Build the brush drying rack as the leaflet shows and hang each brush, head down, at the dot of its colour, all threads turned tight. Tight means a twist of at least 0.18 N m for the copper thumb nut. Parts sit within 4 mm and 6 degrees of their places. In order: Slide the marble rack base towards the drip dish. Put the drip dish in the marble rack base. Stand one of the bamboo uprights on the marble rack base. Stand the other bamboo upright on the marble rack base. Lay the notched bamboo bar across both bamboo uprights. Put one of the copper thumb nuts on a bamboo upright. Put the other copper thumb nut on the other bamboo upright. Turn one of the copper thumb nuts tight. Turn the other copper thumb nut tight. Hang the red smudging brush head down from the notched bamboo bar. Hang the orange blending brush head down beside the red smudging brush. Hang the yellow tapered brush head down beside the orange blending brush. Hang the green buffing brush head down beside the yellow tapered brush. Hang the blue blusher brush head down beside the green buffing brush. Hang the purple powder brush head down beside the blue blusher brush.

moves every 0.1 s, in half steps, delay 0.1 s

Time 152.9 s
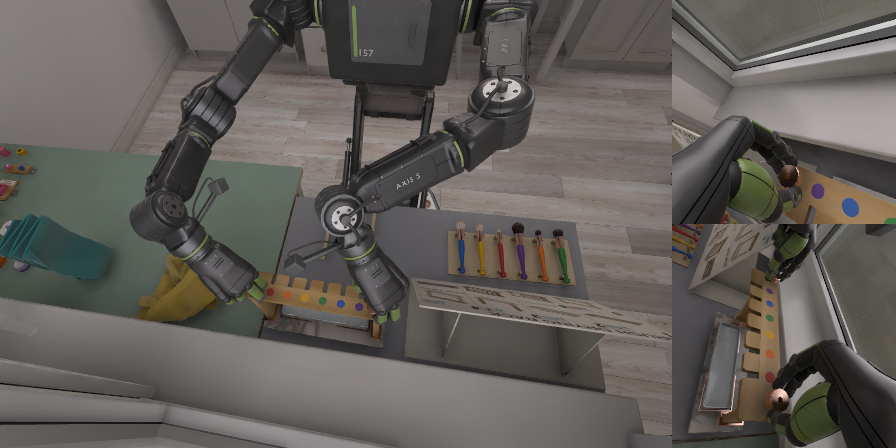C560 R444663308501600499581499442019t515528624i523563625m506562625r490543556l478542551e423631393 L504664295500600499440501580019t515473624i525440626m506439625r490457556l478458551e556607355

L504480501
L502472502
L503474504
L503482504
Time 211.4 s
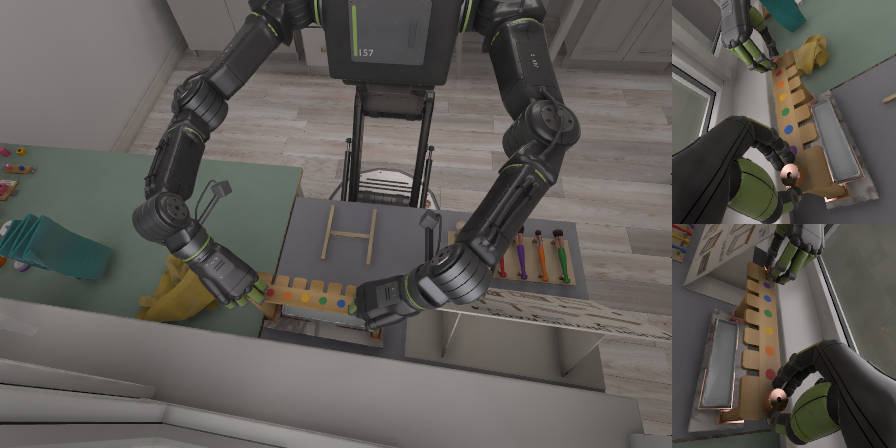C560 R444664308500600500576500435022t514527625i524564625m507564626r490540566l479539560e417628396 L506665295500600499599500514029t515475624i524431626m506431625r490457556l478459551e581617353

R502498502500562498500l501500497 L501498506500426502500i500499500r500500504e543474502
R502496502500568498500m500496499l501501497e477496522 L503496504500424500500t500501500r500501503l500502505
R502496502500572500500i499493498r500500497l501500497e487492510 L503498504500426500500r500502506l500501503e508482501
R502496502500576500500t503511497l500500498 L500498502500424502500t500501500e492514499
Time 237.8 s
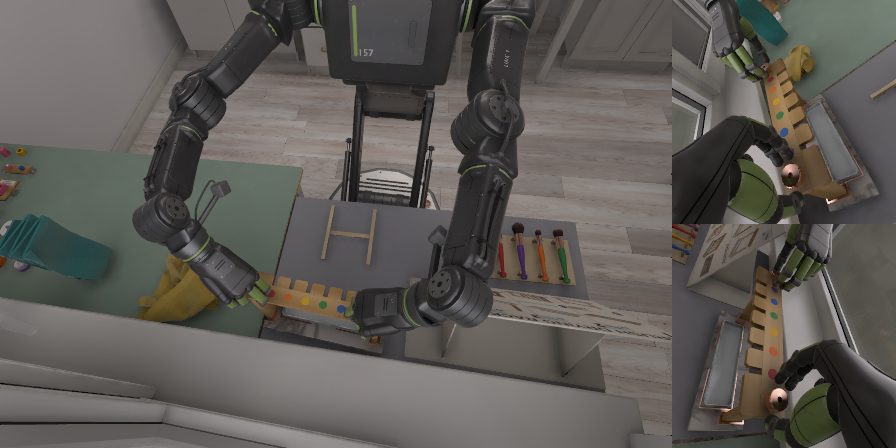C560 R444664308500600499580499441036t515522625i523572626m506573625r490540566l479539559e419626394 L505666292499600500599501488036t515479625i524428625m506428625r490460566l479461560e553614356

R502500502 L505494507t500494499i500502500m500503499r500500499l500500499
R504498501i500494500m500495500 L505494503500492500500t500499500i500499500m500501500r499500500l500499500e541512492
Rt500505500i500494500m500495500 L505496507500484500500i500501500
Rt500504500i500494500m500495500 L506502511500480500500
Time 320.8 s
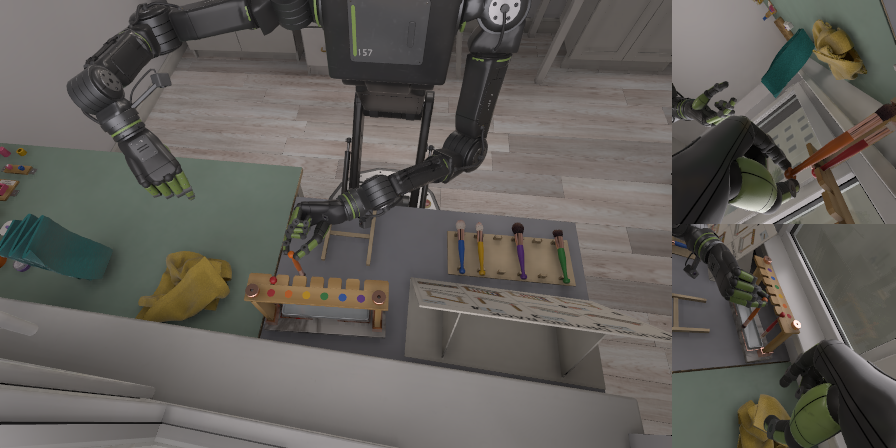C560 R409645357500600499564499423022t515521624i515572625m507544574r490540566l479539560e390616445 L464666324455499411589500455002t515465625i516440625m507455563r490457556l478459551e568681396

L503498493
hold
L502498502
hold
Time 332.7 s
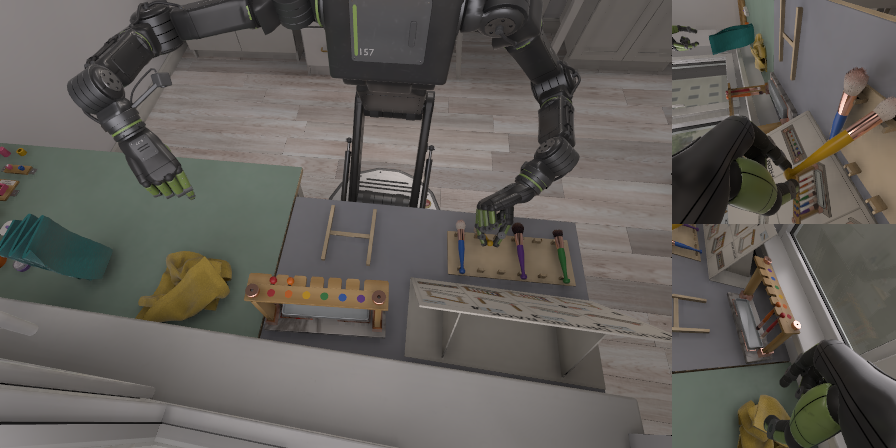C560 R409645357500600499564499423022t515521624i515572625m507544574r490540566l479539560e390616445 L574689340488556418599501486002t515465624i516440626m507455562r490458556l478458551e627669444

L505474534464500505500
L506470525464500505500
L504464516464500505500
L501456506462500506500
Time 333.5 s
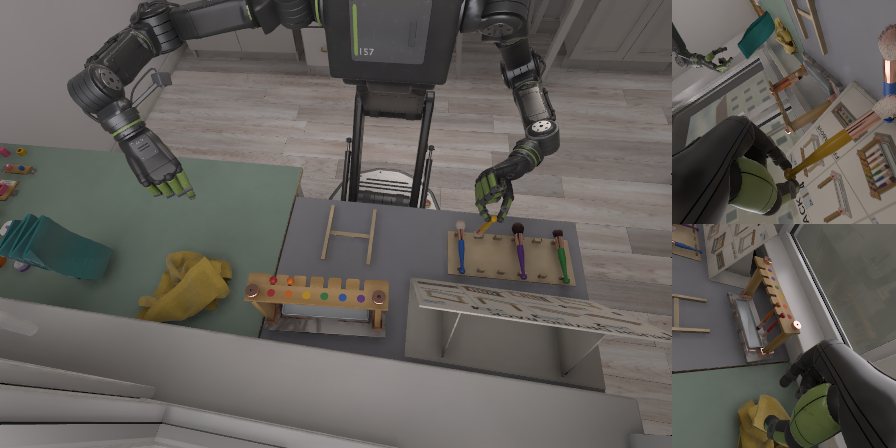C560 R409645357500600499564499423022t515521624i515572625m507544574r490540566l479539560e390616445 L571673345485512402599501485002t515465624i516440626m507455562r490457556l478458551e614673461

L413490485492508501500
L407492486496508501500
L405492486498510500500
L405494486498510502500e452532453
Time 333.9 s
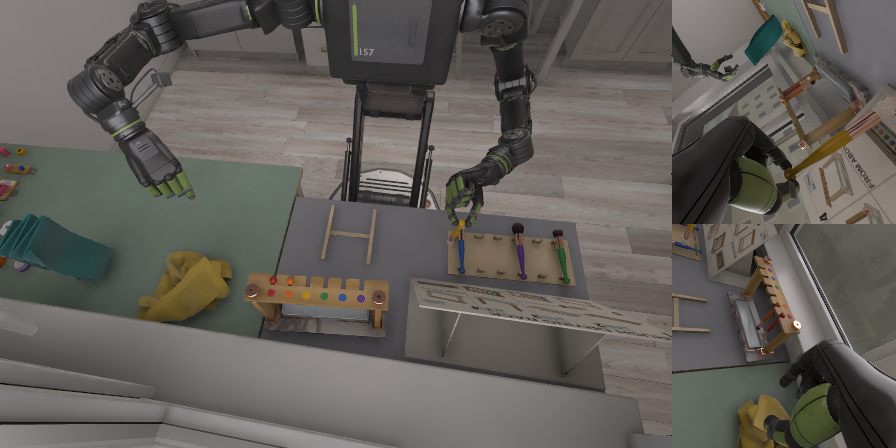C560 R409645357500600499564499423022t515521624i515572625m507544574r490540566l479539560e390616445 L549671341478507403598500478002t515465624i516440626m507455562r490457556l478458551e607681451

L405496486498510502500e438534455
L403494486498510500500e436530455
L403494486498510500500e451522447
L405494486496510501500e465514441
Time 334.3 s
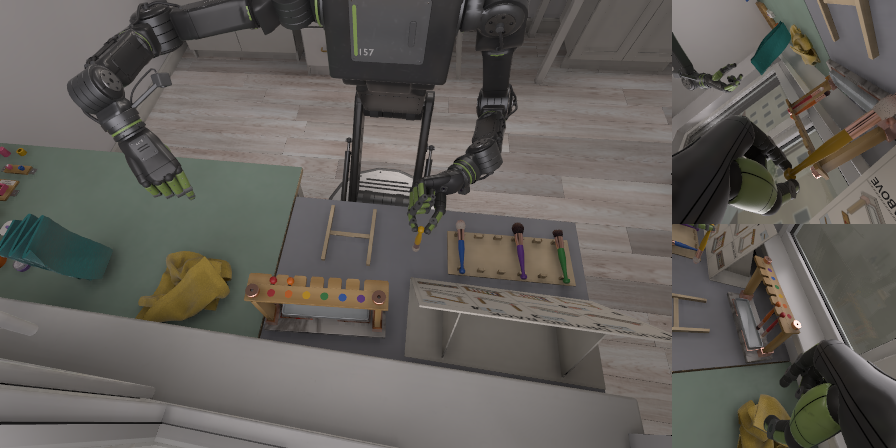C560 R409645357500600499564499423022t515521624i515572625m507544574r490540566l479539560e390616445 L529670338473505404596500472002t515465624i516440626m507455562r490457556l478458551e597686443

L407494486496510503500e476508435
L407494486498510502500e483504426
L405494486498512500500e484500420
L405494486498510500500e479496418
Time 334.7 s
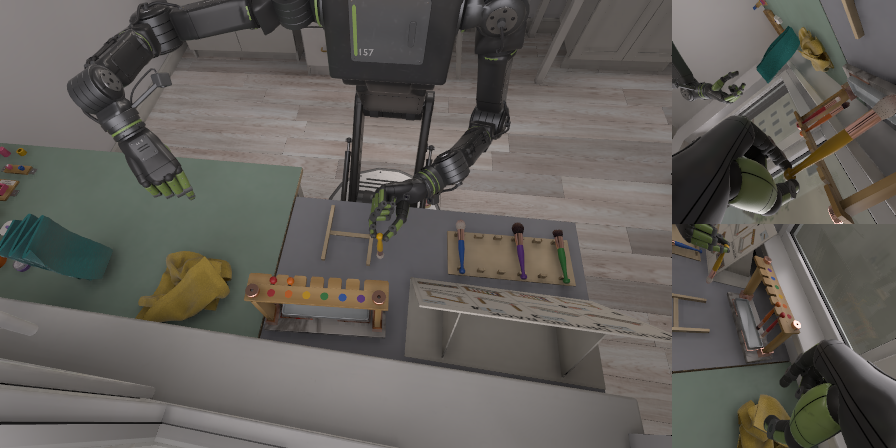C560 R409645357500600499564499423022t515521624i515572625m507544574r490540566l479539560e390616445 L508669334466503406594500466002t515465624i516440626m507455562r490457556l478458551e591688429

L405494486498510502500e473490419
L405494488498510502500e468486422
L413496485498510500500e457486432
L422496478498508500500
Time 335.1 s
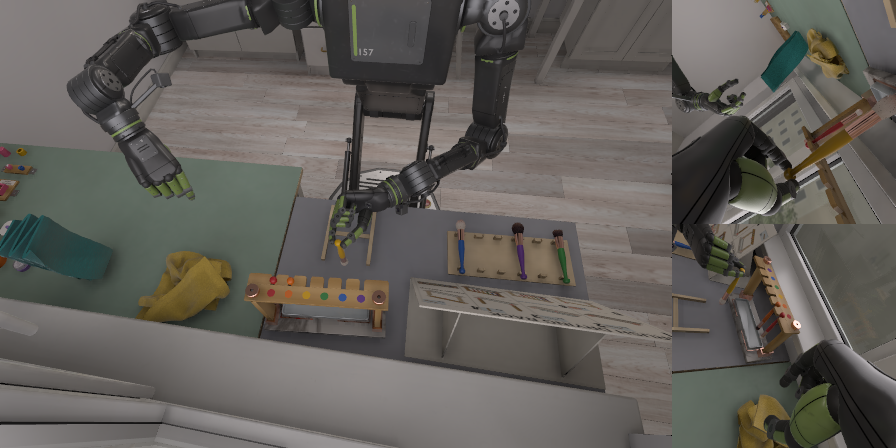C560 R409645356500600499564499423022t515521624i515572625m507544574r490540566l479539560e390616445 L483667330458501409591500458002t515465624i516440626m507455562r490457556l478458551e582686409

L441496471498506500500
L464496463
L482498462500504500500t501492498i502510497
L495496470
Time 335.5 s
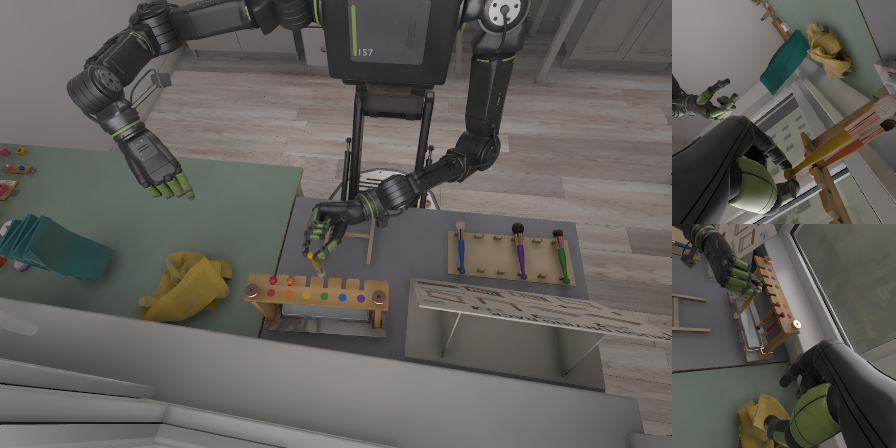C560 R409645357500600499564499423022t515521624i515572625m507544574r490540566l479539560e390616445 L473667323455500411589500455002t515465624i516440626m507455562r490457556l478458551e576682397

L501498482
hold
L502498502
hold
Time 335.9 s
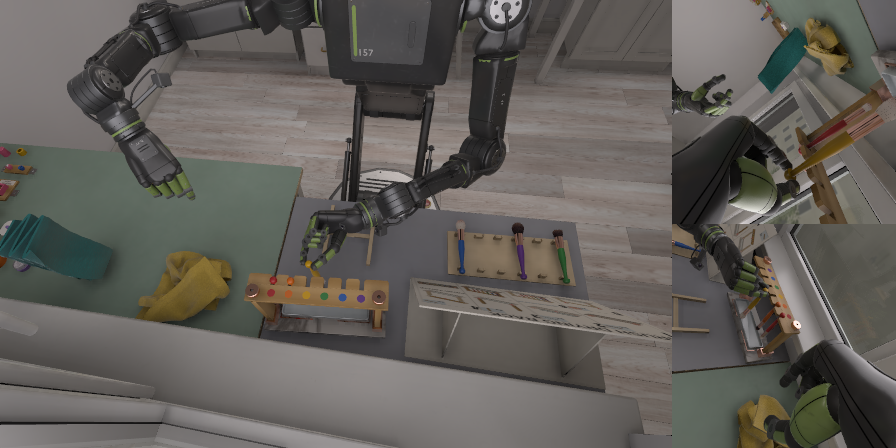C560 R409645357500600499564499423022t515521624i515572625m507544574r490540566l479539560e389616445 L473667320455500411589500455003t515466624i516441626m507455562r490457556l478458551e577680394

hold
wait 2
L504498501
hold
hold
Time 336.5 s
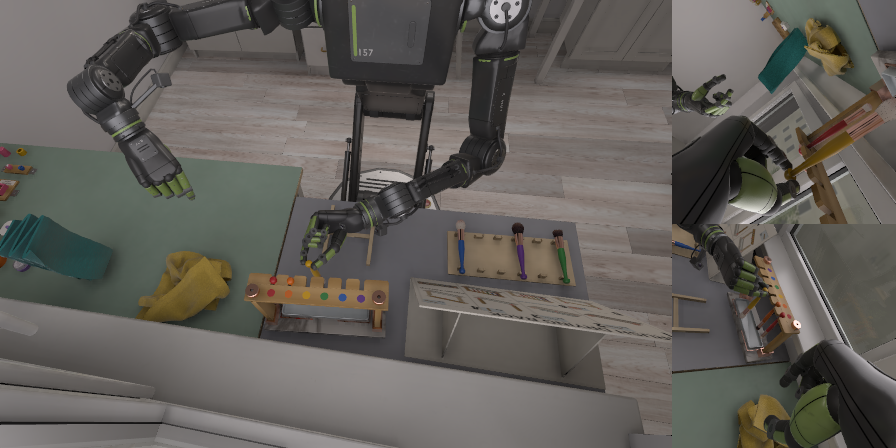C560 R409645357500600499564499423022t515521624i515572625m507544574r490540566l479539560e390616445 L474667320455500411589500455003t515466624i516441626m507455562r490457556l478458551e577680394

hold
L502498498500498502500
L503498491503498504500
L502496484503500506500
L501496480501500506500
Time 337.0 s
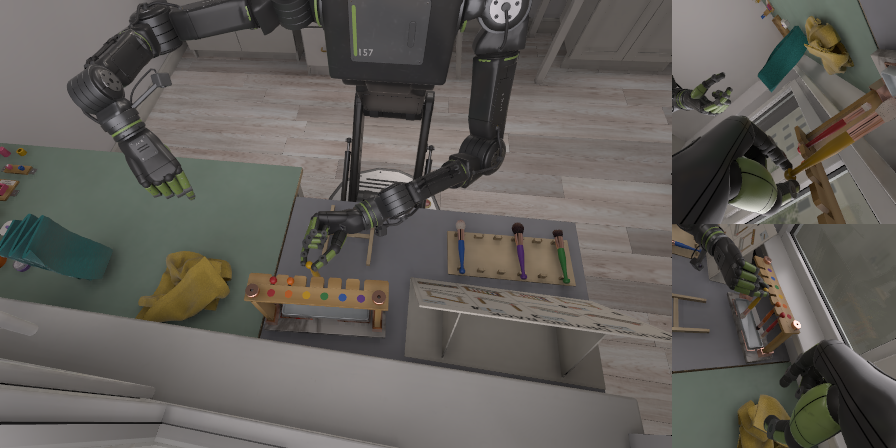C560 R409645357500600499564499423022t515521624i515572625m507544574r490540566l479539560e390616445 L473667319455500410590502455003t515466624i516441626m507455562r490457556l478458551e577679392

L501500478501500504500
L501500478e502484473
L501498480t502491498i501509497e501486478
L502500486e501486482
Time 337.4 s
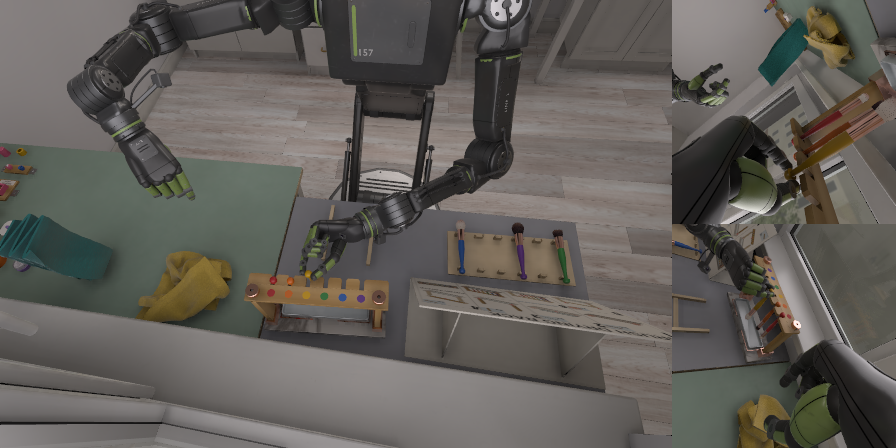C560 R409645356500600499564499423022t515521624i515572625m507544574r490540566l479539560e390616445 L473667314455499411589504455003t515466625i516441626m507455562r490457556l478458551e579676388

L503500491e504488485
L503500495e502492490
Le499496494
L502500502
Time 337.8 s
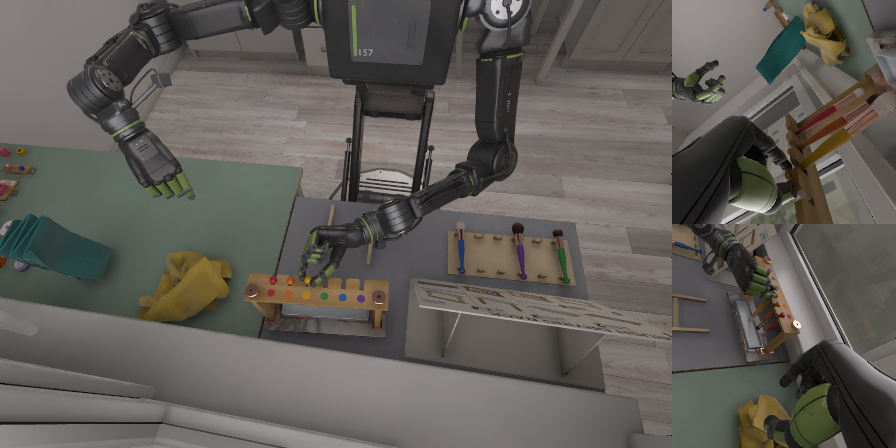C560 R409645357500600499564499423022t515521624i515572625m507544574r490540566l479539560e389616445 L473668311455499411589504455003t516466625i516441626m507455562r490457556l478458551e579674385

hold
L502498502
Lt501493498i501507498
Lt500498499i500502499
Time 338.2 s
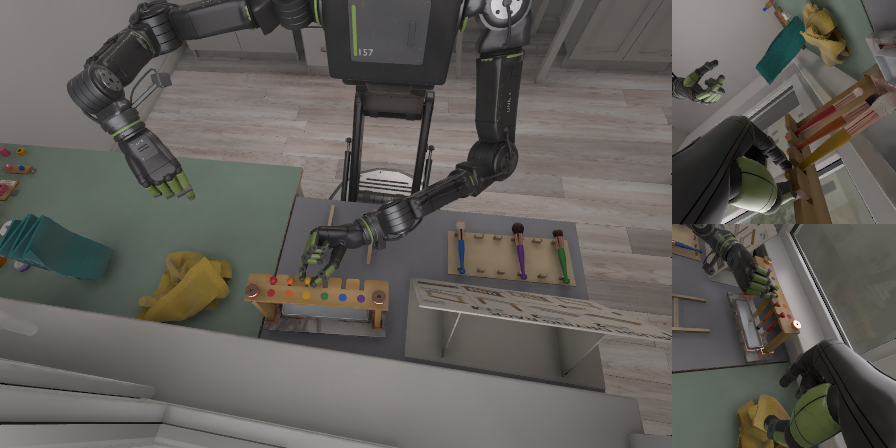C560 R409645357500600499564499423022t515521624i515572625m507544574r490540566l479539560e389616445 L473668311455499411589504455003t516465625i516441626m507455562r490457556l478458551e579674385

Lt500501500i500499500
Lt500503500i500497500
Lt500505500i499495500
Lt500507500i499494500m500501505r500500503l500502504
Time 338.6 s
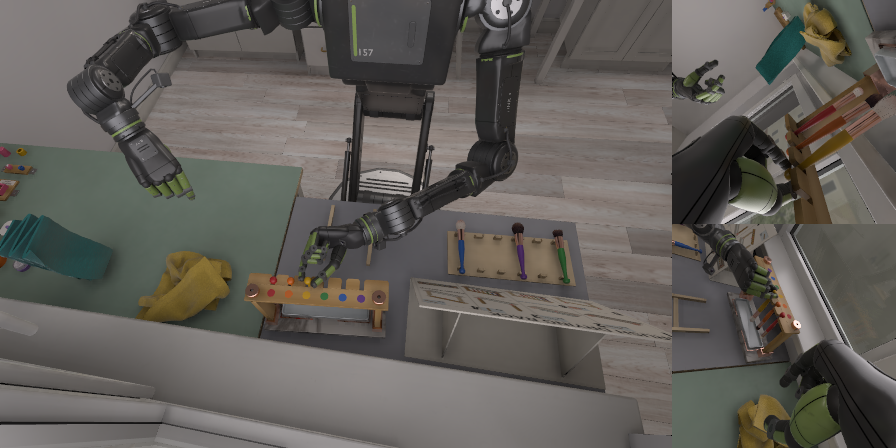C560 R409645357500600499564499423022t515521624i515572625m507544574r490540566l479539560e390616445 L473668311455499411589504455006t515468625i516438626m507455562r490457556l478458551e579674385

Li499497500m500501504r500501503l500501503
Lm500501507r500502507l501502506
Lt500500499r500501503l501500503
Lt500499500r500500502l500500503
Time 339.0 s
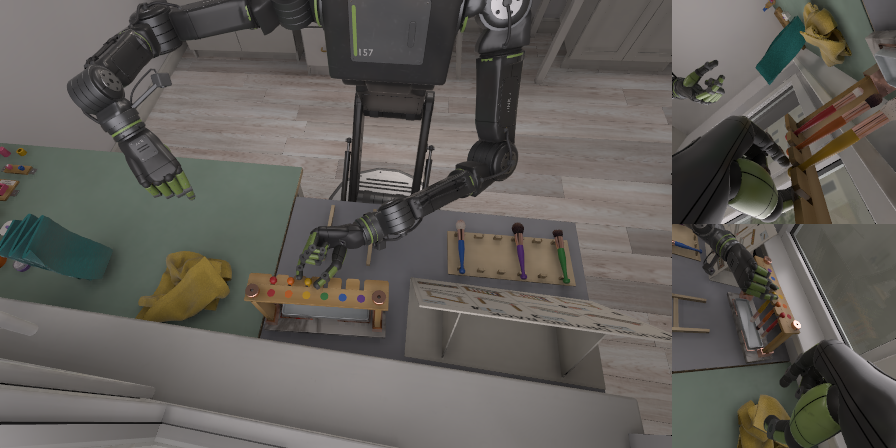C560 R409645357500600499564499423022t515521624i515572625m507544574r490540566l479539560e390616445 L473668311455499411589504455013t515473625i515434626m507456567r490459559l478460554e579674385

Lm499500502r500500502l500500502
Lt500499500m499500502
Lm500500502r500500502
Lm500500502r500500502l501500501
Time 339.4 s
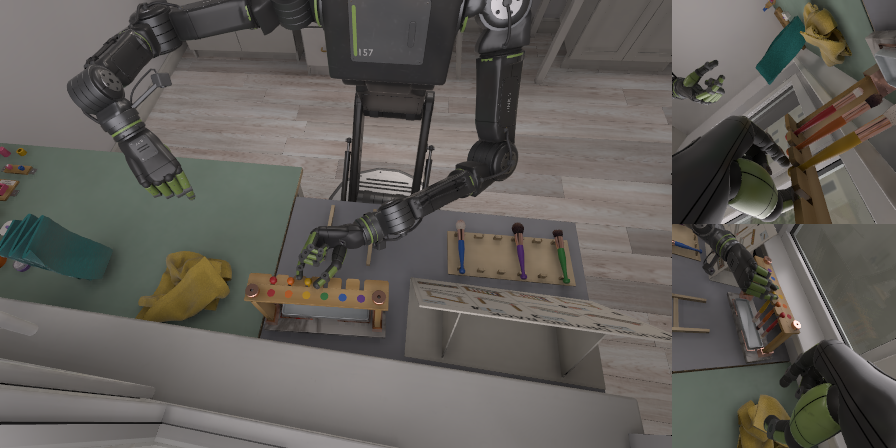C560 R409645357500600499564499423022t515521624i515572625m507544574r490540566l479539560e389616445 L473668311455499411589504455012t515472625i515434626m506457571r490459563l478460558e579674385

Lm500500502r500500502
Lm500500502
Lr500501501l500501501
L505494507m500499501
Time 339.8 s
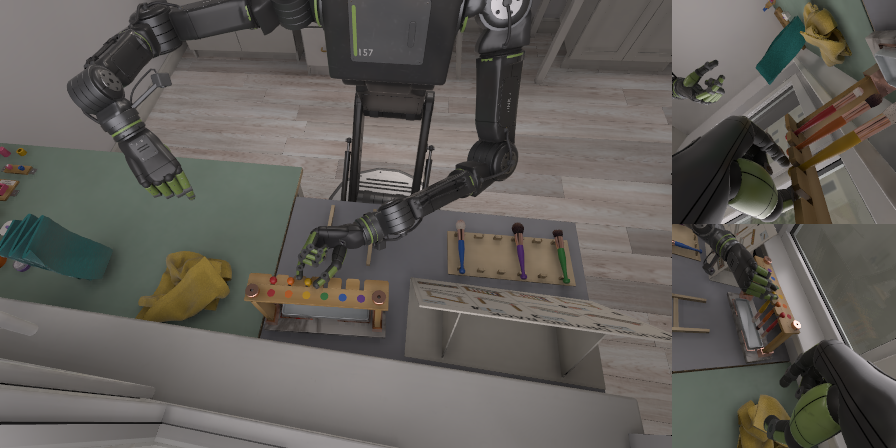C560 R409645357500600499564499423022t515521624i515572625m507544574r490540566l479539560e389616445 L473668311455499411589504455011t515472624i515434626m506457573r490459565l479460559e579674385

L509490517
L517486532
L527484546502500500500
L547486554506498499500
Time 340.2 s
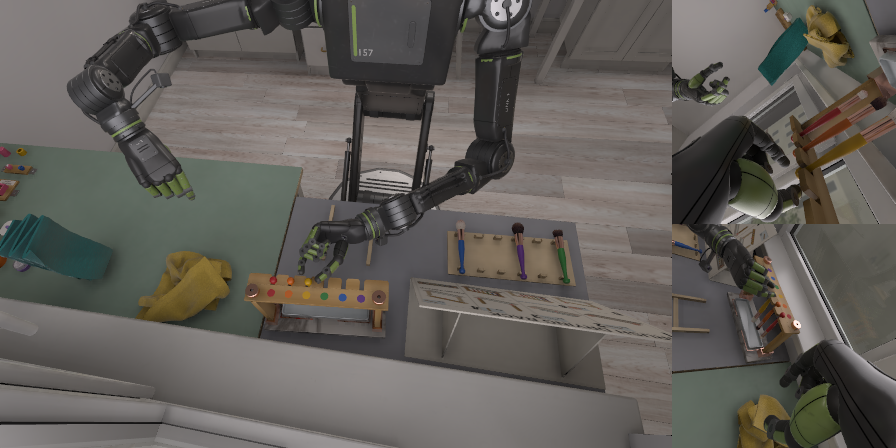C560 R409645357500600499564499423022t515521624i515572625m507544574r490540566l479539560e389616446 L475666316455500411589504455012t515472624i515434626m506456574r490460566l478461560e580679393

L562492551510498498500
L578502537517496495500
L590510523525496490500e543512542
L597514514531496489500
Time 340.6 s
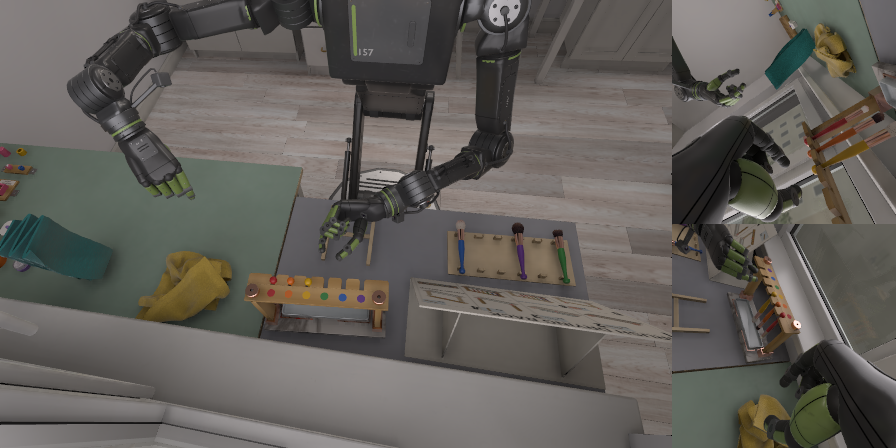C560 R409645357500600499564499423022t515521624i515572625m507544574r490540566l479539560e390616445 L490666326457510410590506458012t515472624i515434626m506456574r490460566l478461560e588684405

L599516511531496489500
L598516507531494489500
L598516505531494489500e562482511
L598516503533496489500e562478507
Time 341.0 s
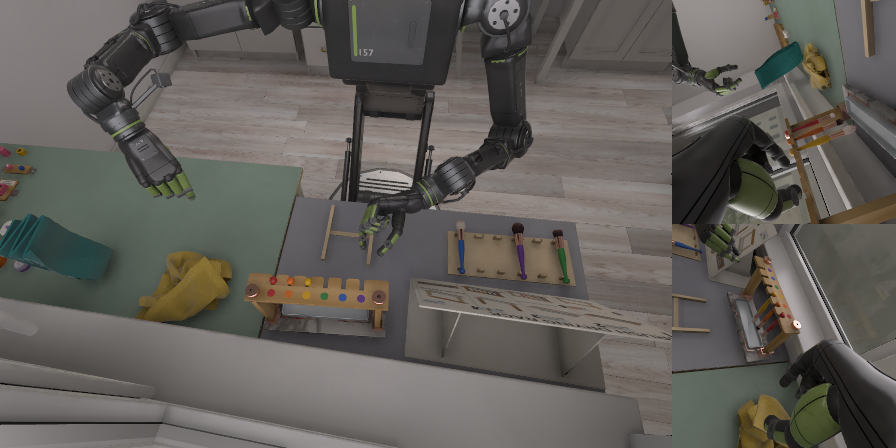C560 R409645357500600499564499423022t515521624i515572625m507544574r490540566l479539560e390616445 L511671328462534414592508462012t515472624i515434626m506456574r490460566l478461560e603681408

L597516499533496489500
L598518493533494489500
L600518491533494489500
L597518489533496489500e556462494
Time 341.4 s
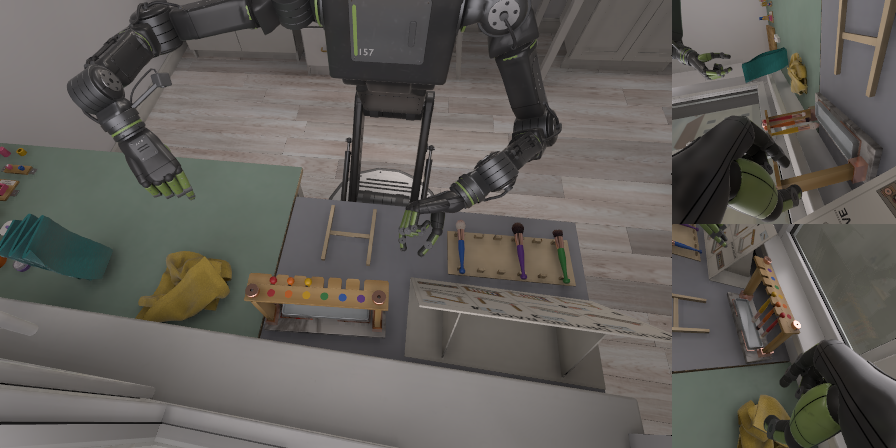C560 R409645357500600499564499423022t515521624i515572625m507544574r490540566l479539560e390616445 L532676328468557424594509468012t515472624i515434626m506456574r490460566l478461560e617674408

L597518489531496489500e548464495
L597518489531494489500e545462493
L599518489533494489500e541460492
L599518489532494487500e534462487
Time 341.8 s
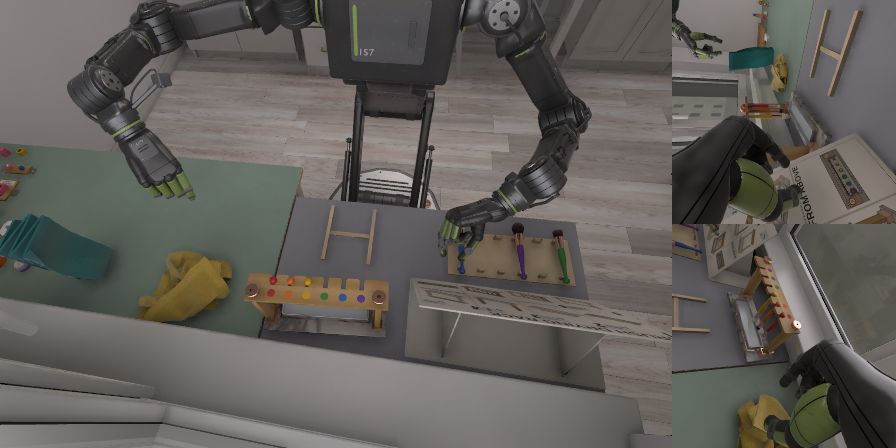C560 R409645357500600499564499423022t515521624i515572625m507544574r490540566l479539560e390616445 L554681327476576439596509473012t515472624i515434626m506456574r490460566l478461560e627665407

L599520489532496487500
L597520489533496489500
L597518487531494489500
L597520487530494487500
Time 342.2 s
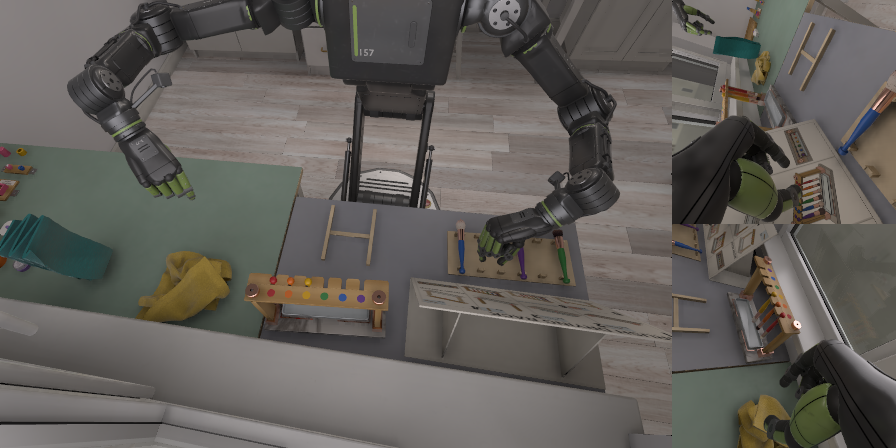C560 R409645357500600499564499423022t515521624i515572625m507544574r490540566l479539560e389616445 L573685325483588457597508478012t515472624i515434626m506456574r490460566l478461560e632659404

L597520489532496487500
L597520489533496489500
L597520487530494487500
L594524490528494488500
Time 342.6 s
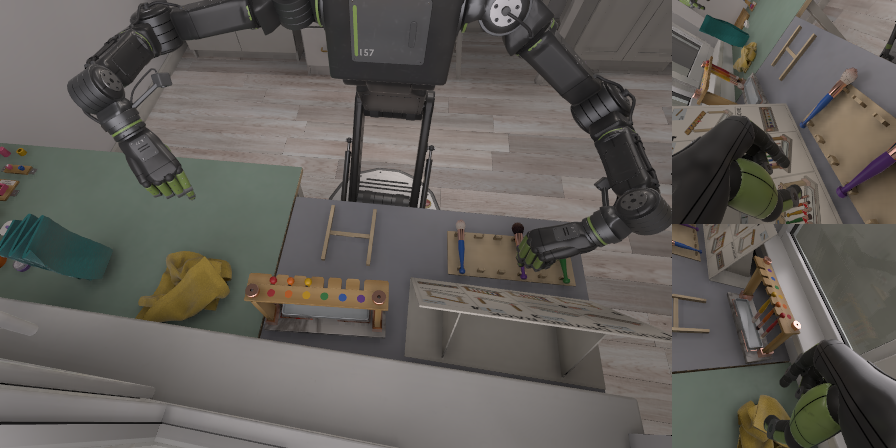C560 R409645356500600499564499423022t515521624i515572625m507544574r490540566l479539560e389616445 L597691323492598482599505484012t515472624i515434626m506456574r490460566l478461560e634651396

L592530490527496490500
L582542492519498493500
L564548494511498494500
L546542499
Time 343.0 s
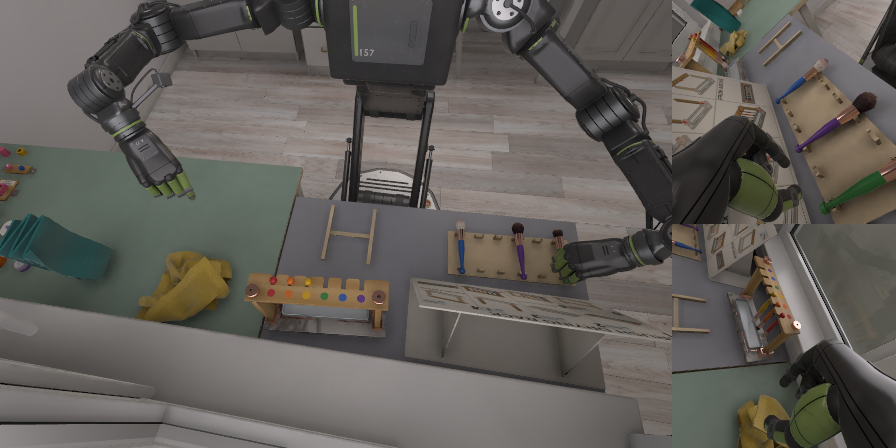C560 R409645356500600499564499423022t515521624i515572625m507544574r490540566l479539560e390616445 L616699322498600499599502487012t515472624i515434626m506456574r490460566l478461560e630648388

L529530502
L512514502
hold
L500498502
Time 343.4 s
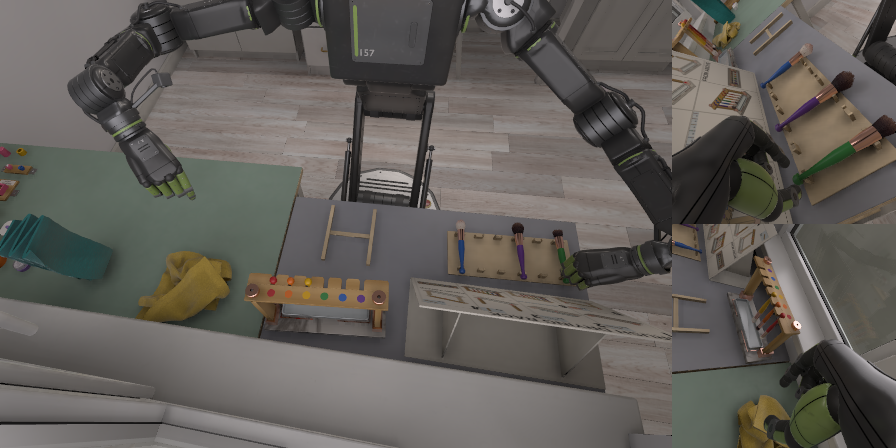C560 R410645357500600499564499423022t515521624i515572625m507544574r490540566l479539560e389616446 L621705322499600500599501487012t515472624i515434626m506456574r490460566l478461560e628648386

hold
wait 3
L498498502
hold
hold
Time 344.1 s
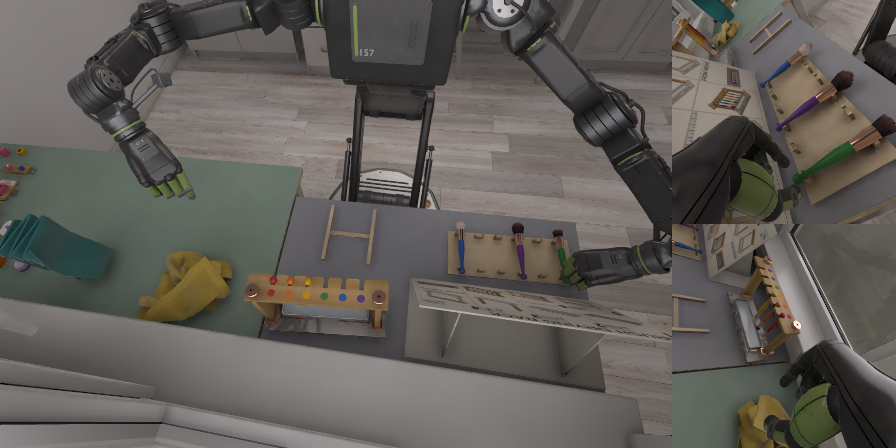C560 R409645357500600499564499423022t515521624i515572625m507544574r490540566l479539560e389616445 L621705322500600500599500487012t515472624i515434626m506456574r490460566l478461560e629648386

hold
L498502500t499502500i500498500
L498508498
L496516499t500502500
L496520499
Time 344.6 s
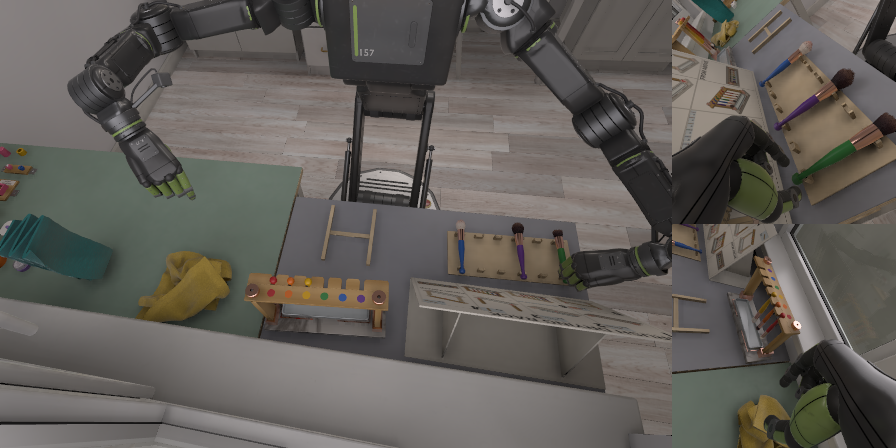C560 R409645357500600499564499423022t515521624i515572625m507544574r490540566l479539560e389616445 L620707322500600500599500487014t515474624i515432626m506456574r490460566l478461560e627649385

L496520499
L498518498
L500514500
L500508500
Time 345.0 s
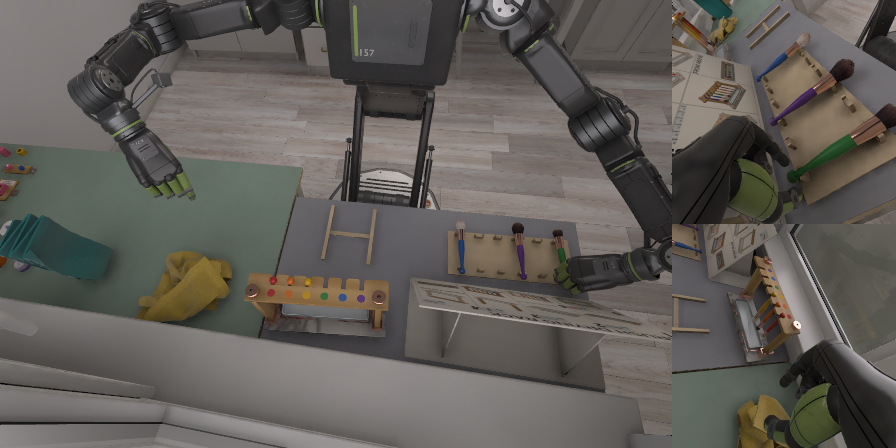C560 R409645356500600499564499423022t515521624i515572625m507544574r490540566l479539560e389616445 L620711321500600500599500487015t515474624i515432626m506456574r490460566l478461560e626649384

hold
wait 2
Lt500495500i501507500
hold
Lt500495500i501507500
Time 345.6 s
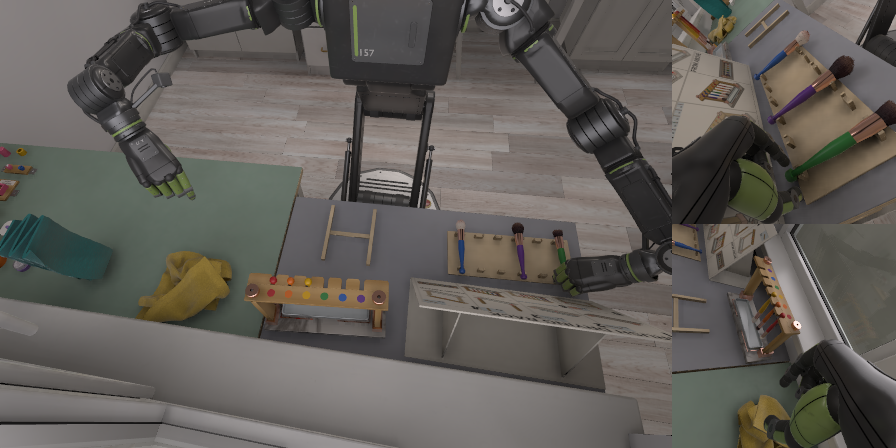C560 R409645357500600499564499423022t515521624i515572625m507544574r490540566l479539560e389616445 L620712321500600500599500487011t515472624i515435626m506456574r490460566l478461560e625650383

Lt500496500i500507500
Lt500496500i500507500
Lt500496500
Lt500497499i501506498
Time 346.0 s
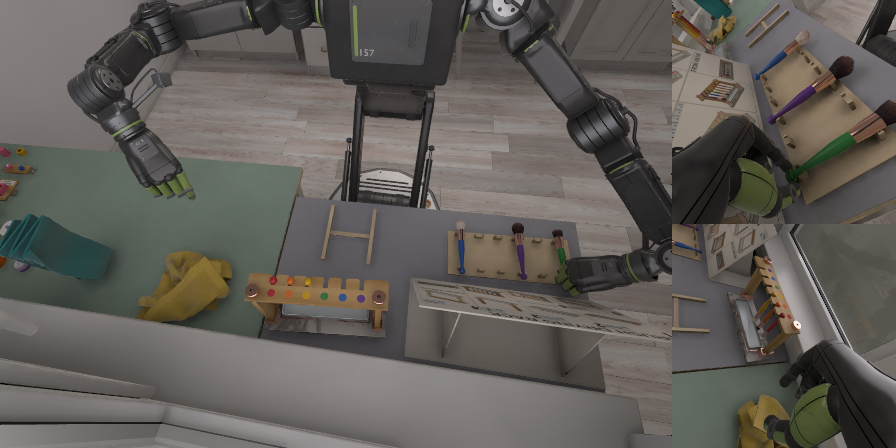C560 R409645357500600499564499423022t515521624i515572625m507544574r490540566l479539560e389616445 L620712321500600500599500487004t515468625i516442627m506456574r490460566l478461560e625650383

Lt501493497i502509496m500500497r500499498l501499498
Lt501491497i502510496r500500497
Lt501489497i502510497m500500497r500500497l501499497
L501496504496500501500m500500497r500500497
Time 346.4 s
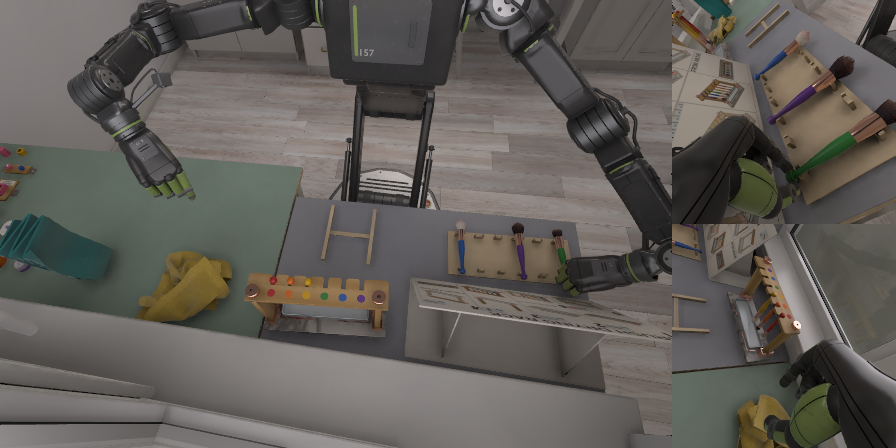C560 R409645356500600499564499423022t515521624i515572625m507544574r490540566l479539560e389616445 L620712321500600500599500487004t515468624i516443626m506456572r490460564l479460558e625650383

L501490506492500501500t500490498m500500497r500500497l500500498
L501484508484500502500t500491498m500500497r500500497l500500498
L502474510475500506500
L502468514469500507500i501511496m500500497r500499497l500499498
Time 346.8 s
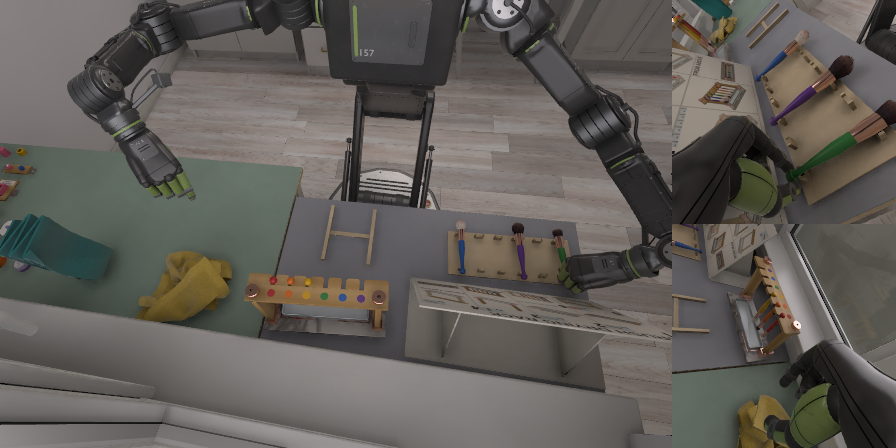C560 R409645356500600499564499423022t515521624i515572625m507544574r490540566l479539560e389616446 L620710321499600491599500487003t515468625i517443626m506456568r490460560l479460555e631651392

L502466516464500505500
L501466518464500505500m500500497r500499497l500499498
L501466520463500508500
L501468522463502508500t501490497i501509497m500499497r500499498l500499498
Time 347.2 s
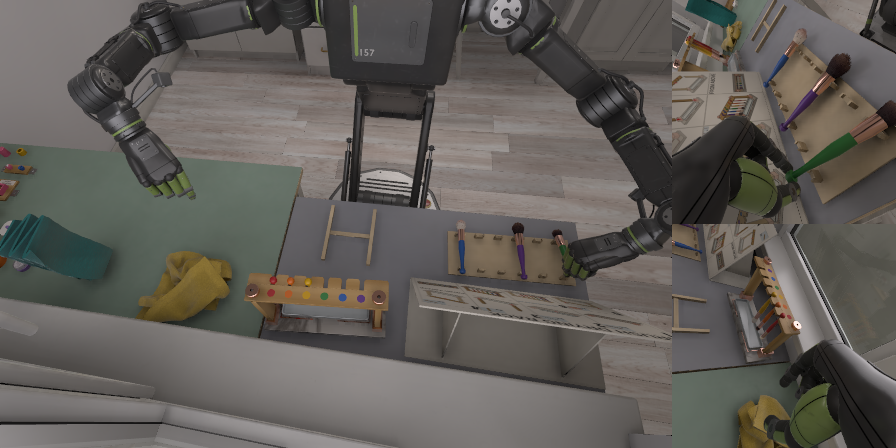C560 R410645357500600499564499423022t515521624i515572625m507544574r490540566l479539560e390616445 L620702323495594465599500487003t515468625i516443626m506456565r490459557l478459553e640651409

L502470524464502505500e521498574
L502472526464500505500e513506573
L505472530465500507500r499499499e501518575
L505474534465500507500
